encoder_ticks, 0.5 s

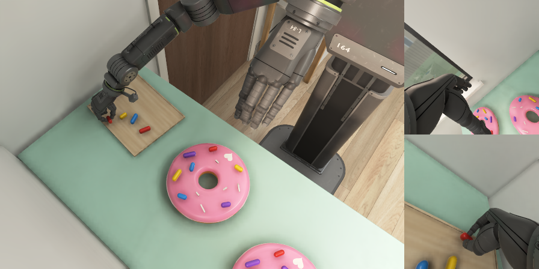R joints 40 58 -51 52 63 -34 17, 559 -567 832, 0 0 -100, 93 -37 0, 2, tips 13 28 104, 13 49 105, 6 37 57, -8 34 51, -17 33 46. L joints 147 -4 -120 73 120 -69 65, 515 -90 1325, 0 0 -100, -100 0 0, 81, tips 13 10 103, 18 -89 104, 3 -90 105, -11 -90 102, -24 -88 86. Torso joints 784. Base. Camera 783 14 1683, -38 -31 -87, -63 77 1
2500,2707,1466,2644,2766,1661,2240,2,13,28,104,13,49,105,6,37,57,-8,34,51,-17,33,46,3719,2008,686,2874,3415,1264,2789,81,13,10,103,18,-89,104,3,-90,105,-11,-90,102,-24,-88,86,784,0,0,2048

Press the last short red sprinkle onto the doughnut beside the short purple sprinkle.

2494,2825,1459,2930,2897,1602,2057,0,14,39,100,15,38,101,6,37,54,-8,34,49,-17,33,44,3719,2008,686,2875,3415,1265,2789,81,13,10,103,18,-89,104,3,-90,105,-11,-90,102,-24,-88,86,785,0,0,2048
